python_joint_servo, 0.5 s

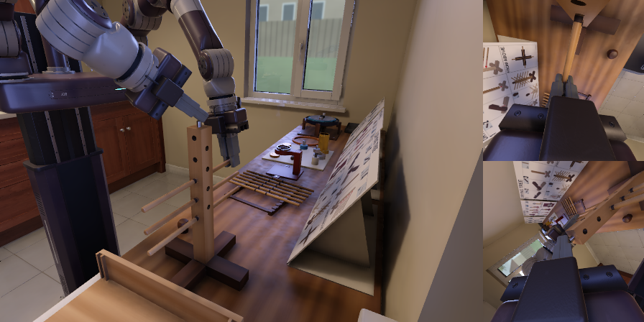R joints 7 52 7 74 -116 -64 159, 595 -77 370, 16 79 -59, -37 -51 -78, 0. L joints -17 61 2 74 -7 32 -66, 588 44 233, 19 1 -98, -98 -4 -19, 9. Torso joints 890. Base. Camera 921 -453 469, -49 79 -37, 85 53 2
right.servo_j([0.129, 0.908, 0.130, 1.284, -2.023, -1.110, 2.782])
right.gripper.move(0.000)
left.servo_j([-0.292, 1.070, 0.039, 1.291, -0.115, 0.560, -1.149])
left.gripper.move(0.009)
torso.move(0.890)
base.move(0.000, 0.000, 0.000)

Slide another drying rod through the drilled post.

right.servo_j([0.125, 0.916, 0.131, 1.281, -2.031, -1.104, 2.788])
left.servo_j([-0.288, 1.070, 0.039, 1.292, -0.112, 0.559, -1.153])
left.gripper.move(0.000)
